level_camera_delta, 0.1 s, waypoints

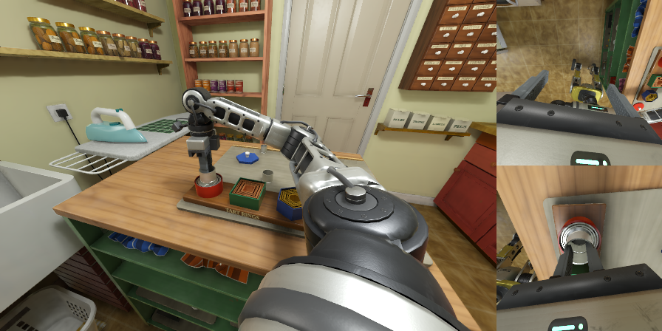R -130 274 450, 0 100 -1, 12 1 99, 25. L -367 -71 -69, 0 100 0, 51 0 86, 110. Base. Head -59 30. Camera 385, 0 49 87, 100 0 0

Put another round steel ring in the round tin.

R500540500500500500501 L500500499 B500500500 E505499
